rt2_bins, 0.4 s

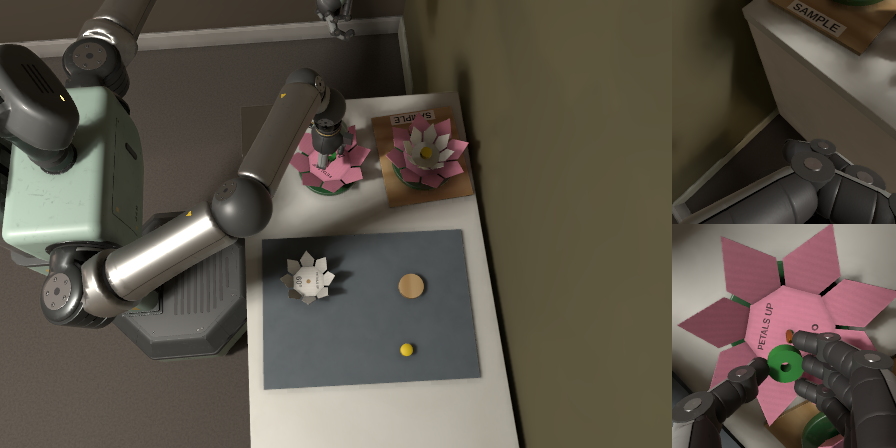R 546 121 104, 1 3 -100, 41 91 3, 25, tips 0 -21 145, 23 16 146, 0 22 147, -23 15 145. L 639 464 108, 50 -41 -76, -73 -67 -12, 0, tips 0 8 133, 23 39 43, 0 15 56, -23 40 39. Base. Camera 518 -446 1291, 2 31 -95, 100 -9 0

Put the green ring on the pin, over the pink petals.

0 127 135 124 128 129 131 235 128 128 128 128 128 128 128 127 128 128 128 128 128 128 128 128 128 128 255 128 128 128 128 128 128 128 128 128 128 128 128 128 128 128
